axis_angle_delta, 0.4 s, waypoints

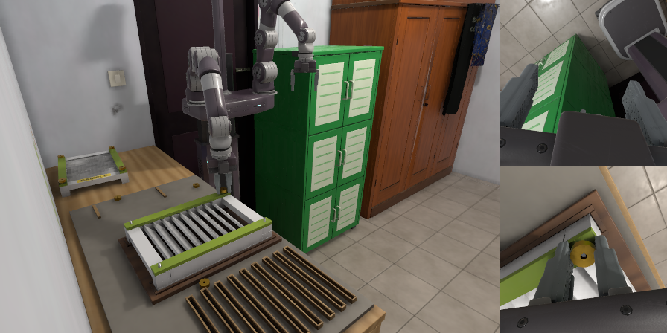R 527 -364 96, 0 0 -100, 37 93 0, 26. L 327 210 354, 0 0 -100, -71 -70 0, 94. Base. Camera 1368 -841 592, -75 53 -39, 58 81 -2

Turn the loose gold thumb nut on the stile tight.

right position: 0.0 0.0 0.0; rotation: 0.00 0.00 -1.00 53.0; gripper: 0.0
left position: 0.0 0.0 0.0; rotation: 0.14 0.99 0.04 0.1
base: 0.0 0.0 0.0
